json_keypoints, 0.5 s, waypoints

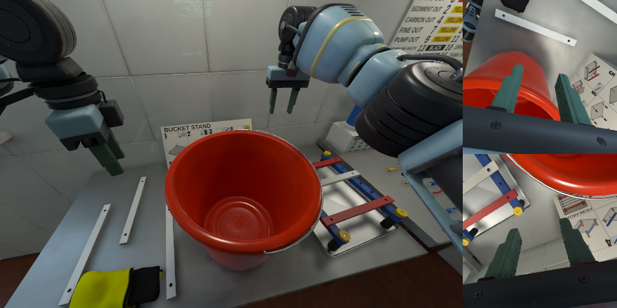R 656 -159 404, 0 0 -100, -1 100 0, 48. L 407 232 405, 0 0 -100, 90 43 0, 40. Base. Head 0 40. Camera 179 1 614, 77 0 -64, 0 -100 0
{"right": {"points": [656.0, -158.5, 524.4, 656.4, -192.5, 404.5, 656.0, -125.0, 404.3]}, "left": {"points": [406.2, 231.5, 524.8, 433.9, 244.6, 404.9, 379.4, 218.4, 404.8]}, "base": [0.0, 0.0, 0.000], "head": [0.001, 0.697]}

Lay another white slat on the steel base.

{"right": {"points": [656.0, -159.0, 524.4, 656.4, -193.0, 404.5, 656.0, -125.5, 404.4]}, "left": {"points": [406.2, 231.1, 524.9, 433.8, 244.1, 405.0, 379.3, 218.0, 404.8]}, "base": [-22.0, 88.8, 0.039]}
